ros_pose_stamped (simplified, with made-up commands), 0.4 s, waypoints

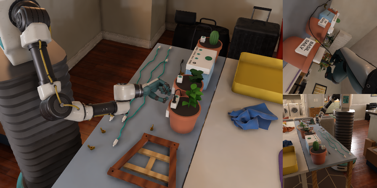R 429 -486 990, 50 -84 -21, 86 50 9, 6, tips 17 31 106, 18 61 106, 6 44 76, -10 40 66, -21 39 59. Base. Camera -304 -1221 1844, 47 61 -63, 80 -60 2
pose: {position: {x: 0.4294, y: -0.4858, z: 0.9900}, orientation: {x: 0.413, y: 0.660, z: -0.284, w: 0.560}}
gripper: {position: 0.0060}
thumb: {thumb_x: 0.0173, thumb_y: 0.0314, thumb_z: 0.1062}
index: {index_x: 0.0182, index_y: 0.0613, index_z: 0.1062}
middle: {middle_x: 0.0060, middle_y: 0.0436, middle_z: 0.0758}
ring: {ring_x: -0.0098, ring_y: 0.0403, ring_z: 0.0658}
little: {little_x: -0.0213, little_y: 0.0387, little_z: 0.0593}
base: {forward: 0.0000, left: 0.0000, turn_left: 0.000}

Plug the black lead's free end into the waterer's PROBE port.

pose: {position: {x: 0.4290, y: -0.4827, z: 0.9922}, orientation: {x: 0.414, y: 0.659, z: -0.283, w: 0.560}}
gripper: {position: 0.0068}
thumb: {thumb_x: 0.0173, thumb_y: 0.0309, thumb_z: 0.1059}
index: {index_x: 0.0178, index_y: 0.0628, index_z: 0.1072}
middle: {middle_x: 0.0060, middle_y: 0.0436, middle_z: 0.0745}
ring: {ring_x: -0.0098, ring_y: 0.0407, ring_z: 0.0655}
little: {little_x: -0.0211, little_y: 0.0387, little_z: 0.0594}
base: {forward: -0.0001, left: 0.0001, turn_left: 0.000}
